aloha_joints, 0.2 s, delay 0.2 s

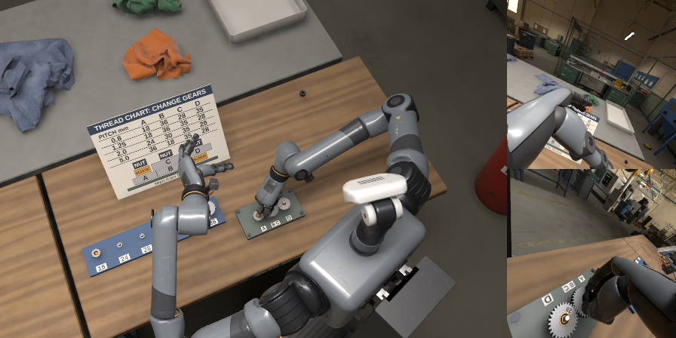R joints 47 62 -78 122 81 -41 -34, 394 -62 928, -1 -2 -100, -10 99 -1, 16, tips 17 30 123, 25 62 124, 6 62 124, -14 42 57. L joints 23 61 5 127 -102 58 -103, 485 85 1364, 15 -88 -45, -99 -15 -4, 96, tips 17 13 122, 29 -106 123, 6 -107 125, -18 -107 121. Torso joints 799. Base. Camera -66 464 2581, 32 -31 -89, -69 -72 0
[0.402, 1.064, 0.084, 2.219, -1.787, 1.006, -1.805, 1.00, 0.017, 0.013, 0.122, 0.029, -0.106, 0.123, 0.006, -0.107, 0.125, -0.018, -0.107, 0.121, 0.821, 1.079, -1.357, 2.127, 1.412, -0.716, -0.598, 0.16, 0.017, 0.030, 0.123, 0.025, 0.062, 0.124, 0.006, 0.062, 0.124, -0.014, 0.042, 0.057, 0.799, 0.000, 0.000, 0.000]

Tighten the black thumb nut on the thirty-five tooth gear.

[0.405, 1.065, 0.087, 2.217, -1.784, 1.009, -1.804, 1.00, 0.017, 0.013, 0.122, 0.029, -0.106, 0.124, 0.006, -0.107, 0.125, -0.018, -0.107, 0.121, 0.375, 1.030, -1.164, 2.256, 0.438, -0.806, 0.478, 0.01, 0.017, 0.040, 0.120, 0.024, 0.055, 0.122, 0.006, 0.056, 0.122, -0.013, 0.042, 0.057, 0.797, 0.000, 0.000, 0.000]
